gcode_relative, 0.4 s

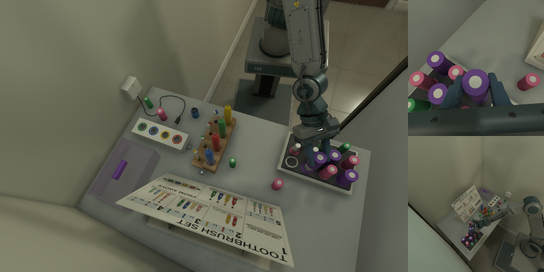R 622 160 135, 59 36 -72, 51 -86 -1, 37. Camera 889 -54 775, -39 -20 -90, -24 96 -11

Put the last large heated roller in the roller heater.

G91 G1 X0.4 Y-0.1 Z-30.1 A0.0 B0.0 C0.0 S27.1
